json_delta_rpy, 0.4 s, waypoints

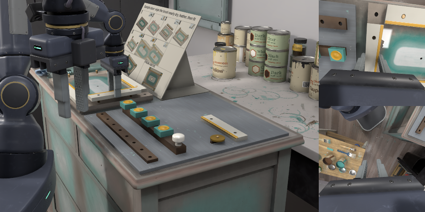R 353 -184 237, 0 0 -100, 50 86 0, 26. L 257 455 49, -1 0 -100, -59 80 1, 35. Base. Camera 587 -814 480, -14 93 -35, 99 14 -1

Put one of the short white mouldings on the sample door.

{"right": {"position": {"x": 0.1, "y": 0.0, "z": 0.0}, "rotation": {"roll": 0.0, "pitch": 0.1, "yaw": 0.0}}, "left": {"position": {"x": -0.8, "y": -0.1, "z": -14.1}, "grip": 0.00}, "base": {"forward": 0.0, "left": -0.1, "turn_left": 0.0}}
